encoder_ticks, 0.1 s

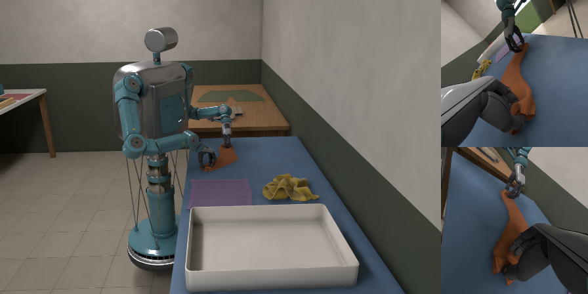R joints 37 35 -68 110 46 -50 -6, 358 -31 16, 2 6 -100, 34 94 6, 31, tips 15 21 124, 21 67 125, 4 68 125. L joints -15 18 16 120 57 -80 -57, 313 274 16, 4 -5 -100, -60 80 -6, 19, tips 15 -27 124, 21 -61 125, 4 -62 125. Torso joints 345. Base. Camera 1241 -1480 791, -45 81 -37, 88 48 -2
2471,2443,1274,3300,2568,1480,1984,31,15,21,124,21,67,125,4,68,125,1872,2258,2235,3413,2698,1142,1404,19,15,-27,124,21,-61,125,4,-62,125,345,0,0,2048

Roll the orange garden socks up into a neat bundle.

2473,2436,1272,3294,2565,1476,1986,23,15,25,124,21,62,125,4,63,125,1877,2257,2229,3407,2691,1144,1405,12,15,-31,124,21,-55,125,4,-58,125,345,0,0,2048
